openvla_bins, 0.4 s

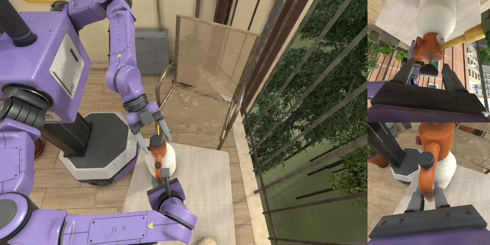R -80 187 612, -32 -20 93, 91 -35 23, 26. L -82 63 568, 38 86 34, 82 -48 31, 68. Camera 1356, 3 -50 -86

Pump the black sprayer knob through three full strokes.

128 128 128 128 128 128 0 128 128 127 127 128 128 184
